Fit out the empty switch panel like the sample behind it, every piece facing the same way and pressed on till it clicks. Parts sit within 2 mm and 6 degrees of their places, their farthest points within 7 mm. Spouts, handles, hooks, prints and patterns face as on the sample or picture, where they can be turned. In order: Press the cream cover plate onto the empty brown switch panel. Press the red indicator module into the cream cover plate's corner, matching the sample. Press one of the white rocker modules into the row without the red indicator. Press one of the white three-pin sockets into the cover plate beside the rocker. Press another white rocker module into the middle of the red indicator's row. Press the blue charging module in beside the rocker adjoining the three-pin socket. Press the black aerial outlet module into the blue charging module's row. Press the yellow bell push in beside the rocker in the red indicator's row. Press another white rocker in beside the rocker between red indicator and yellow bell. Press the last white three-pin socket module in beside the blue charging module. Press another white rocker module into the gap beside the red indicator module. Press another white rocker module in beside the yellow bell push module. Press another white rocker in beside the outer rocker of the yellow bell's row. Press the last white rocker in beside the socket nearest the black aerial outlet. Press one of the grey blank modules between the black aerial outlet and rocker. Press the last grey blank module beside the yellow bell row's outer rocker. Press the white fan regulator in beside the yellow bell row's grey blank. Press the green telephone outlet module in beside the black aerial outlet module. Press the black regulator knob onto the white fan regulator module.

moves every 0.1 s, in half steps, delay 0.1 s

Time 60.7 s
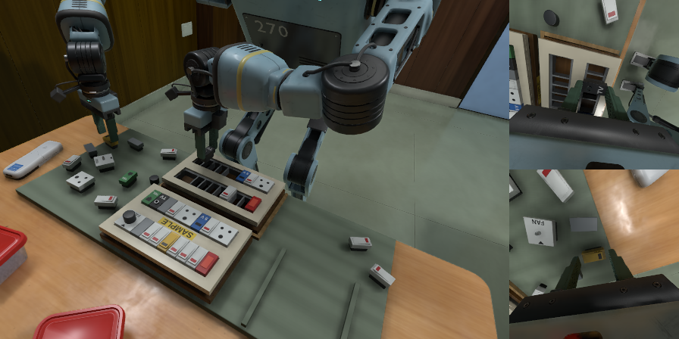C539 R402617423500600501421500561052e387525488 L475607397500600500546500589042e539542354

L500516500
L500514500
L500516500
L500520500
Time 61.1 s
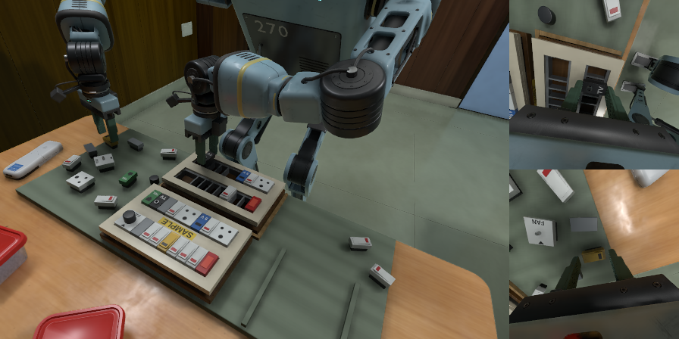C539 R402617423500600501421500561052e388525488 L475611397500600500546500589042e539544355

L500526500e497504506
L500532500e497508506
L502536500
L502538500500500500500
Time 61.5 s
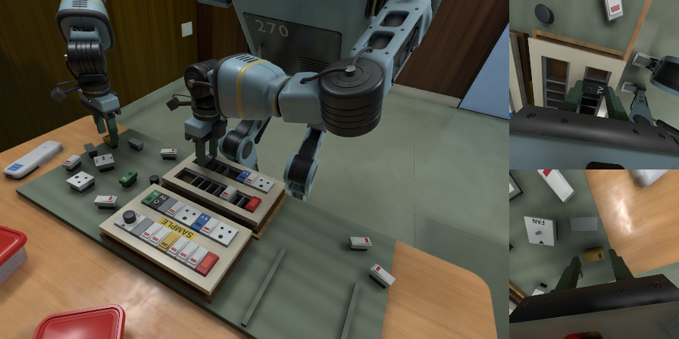C539 R402617423500600500421500561052e388525488 L475613397500600500546501589042e538544356

hold
hold
R500512500 L500516500
R502520500 L500504500
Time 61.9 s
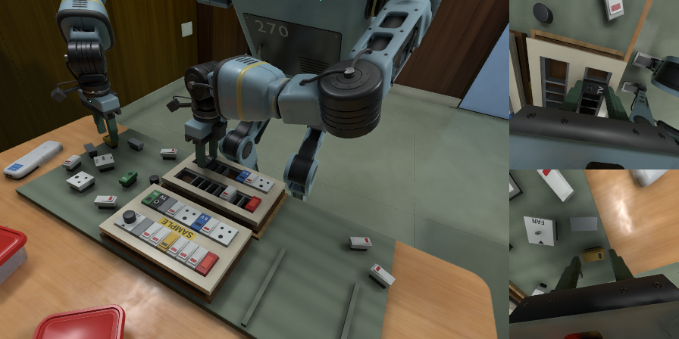C539 R402617423500600501421500561052e388526488 L475614397500600499546501589042e538545356

R502516500 L500502500
R500504500500500500479 L500500500500500500510
hold
R500500500
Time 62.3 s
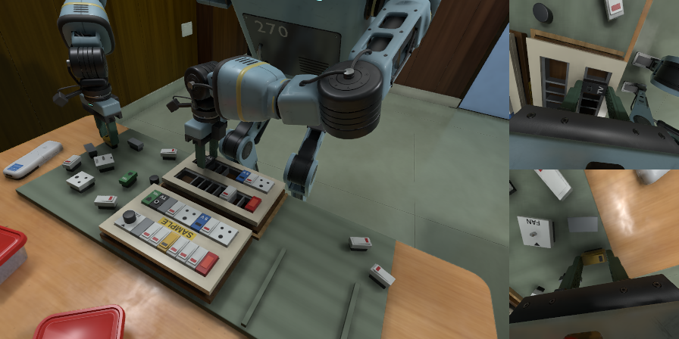C539 R402620423500600501421499561043e388527487 L475614397500600500546501589043e539545356

L500500500
hold
L500496500
L502488498
R504496499500498500500 L512476492500496500500
R511488494500496500500 L527466485500488500500
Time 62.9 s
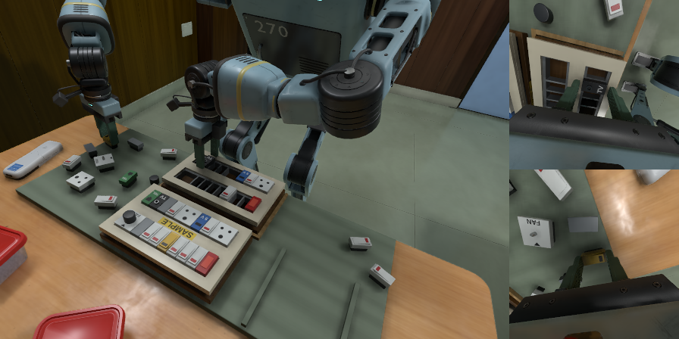C539 R402620423500600501421499561042e388527487 L475612397500600499546501589052e539545355

R528472483500490500500 L551468469500478500500
R548458471500482500500 L572478455500468498500
R574450455500470500500e497496453 L590488444500452498500e598494458
R592452445500458500500e500500427 L602496438500438500500e617496462
